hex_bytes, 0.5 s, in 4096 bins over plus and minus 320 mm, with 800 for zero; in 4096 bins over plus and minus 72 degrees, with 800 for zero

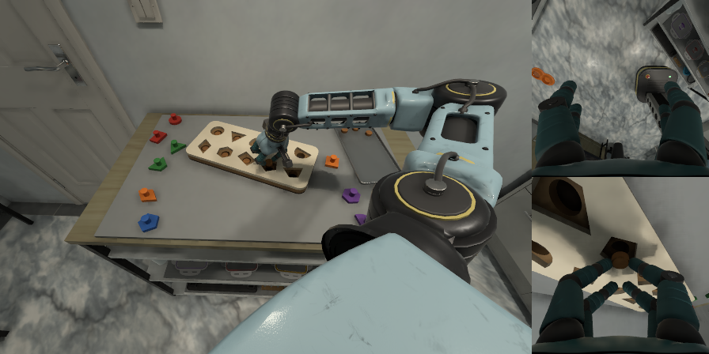R 3 474 468, -17 93 33, -88 0 -47, 20, tips 18 -18 131, 19 18 131, -19 10 129, -19 -12 129. L -533 299 -124, 0 100 0, 73 0 68, 112, tips 19 66 131, 19 -66 131, -19 -66 131, -19 66 131. Base. Head -43 51. Camera 546, 0 78 63, 100 0 0

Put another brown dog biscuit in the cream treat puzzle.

80680080D800800800C408007CB80A80084A80F80081C8018007E4801800800800800800800000800800800800800800800800800800800800800800800800800
